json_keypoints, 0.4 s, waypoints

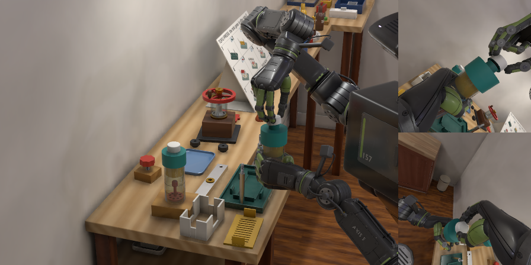R 367 -100 336, 0 6 -100, 96 28 2, 26, tips 15 25 124, 24 63 126, 6 68 125, -10 43 56, -22 41 51. L 357 -140 218, -32 -95 3, -95 32 -3, 9, tips 16 -26 122, 22 -56 124, 5 -43 118, -12 -49 120, -27 -63 108. Base. Camera 1237 1074 978, -44 -79 -43, -87 50 -1
{"right": {"points": [366.7, -107.5, 456.0, 344.8, -106.9, 335.8, 388.7, -94.0, 336.6], "thumb": [15.4, 24.7, 124.3], "index": [23.6, 63.4, 125.6], "middle": [6.4, 67.7, 125.2], "ring": [-10.4, 43.2, 55.6], "little": [-21.8, 41.5, 51.0]}, "left": {"points": [395.6, -27.0, 214.2, 343.0, -135.7, 217.7, 370.2, -145.0, 218.7], "thumb": [16.0, -25.8, 121.7], "index": [22.0, -56.3, 123.5], "middle": [5.1, -42.9, 118.4], "ring": [-12.2, -48.7, 119.8], "little": [-27.4, -63.0, 108.4]}, "base": [0.0, 0.0, 0.000]}

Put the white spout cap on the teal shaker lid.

{"right": {"points": [359.1, -76.1, 449.6, 350.3, -96.8, 330.7, 379.9, -88.0, 331.0], "thumb": [17.2, 46.0, 118.6], "index": [21.8, 52.8, 122.4], "middle": [6.1, 56.8, 121.3], "ring": [-10.6, 43.6, 55.2], "little": [-21.4, 41.4, 51.1]}, "left": {"points": [395.4, -25.8, 214.9, 347.0, -135.9, 218.4, 365.9, -142.4, 219.1], "thumb": [16.9, -58.7, 110.8], "index": [19.9, -41.9, 118.6], "middle": [5.1, -42.4, 118.2], "ring": [-11.8, -46.2, 118.9], "little": [-27.4, -60.2, 107.8]}}
